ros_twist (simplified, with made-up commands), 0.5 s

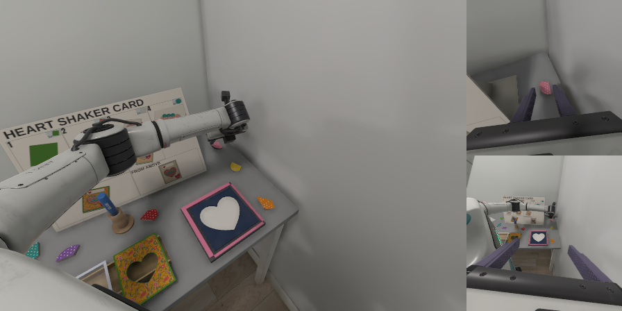R 247 -171 455, 46 66 -59, 77 -63 -10, 128. L 683 308 61, 44 44 -78, 70 -71 -1, 45. Base. Head 22 44. Camera 146 31 553, 67 27 -69, 37 -93 0

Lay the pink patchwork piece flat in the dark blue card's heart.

right_twist: {linear: {x: 0.000, y: 0.000, z: 0.000}, angular: {x: 0.00, y: 0.00, z: 0.00}}
right_gripper: {position: 0.128}
left_twist: {linear: {x: 0.016, y: 0.017, z: -0.034}, angular: {x: -0.02, y: 0.00, z: 0.16}}
left_gripper: {position: 0.045}
cmd_vel: {linear: {x: 0.000, y: 0.000}, angular: {z: 0.000}}
head: {pan: 0.00, tilt: 0.00}
